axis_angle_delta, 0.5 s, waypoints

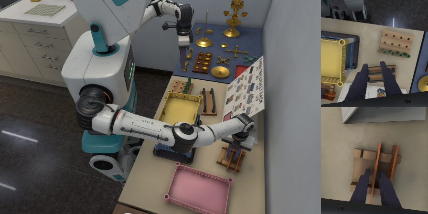R 600 -149 31, 1 0 -100, 89 -45 0, 23. L 369 220 323, 0 1 -100, 0 100 1, 30. Base. Camera 316 -692 969, -6 68 -73, 100 3 -5

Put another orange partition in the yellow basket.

right position: 0.0 0.0 -0.2; rotation: -0.25 0.95 -0.19 0.3; gripper: 0.0
